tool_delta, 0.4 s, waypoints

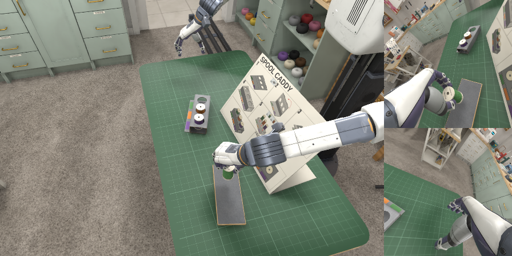R -4 636 975, 14 99 -1, -99 14 8, 89, tips 15 -5 124, 21 99 126, 4 99 126, -12 99 122, -27 98 106. L 116 688 424, 5 100 0, 77 -3 -63, 30, tips 15 -24 124, 24 -68 125, 6 -70 125, -10 -43 56, -22 -42 50. Base. Camera 1593, 0 76 65, 100 0 0

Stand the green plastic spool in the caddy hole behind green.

R500500500500500500501t500499500i500500500m500501500r500500500l500501499 L599379495494505515486t502482495i499509498m500509497r500500500l501500500 B500500500
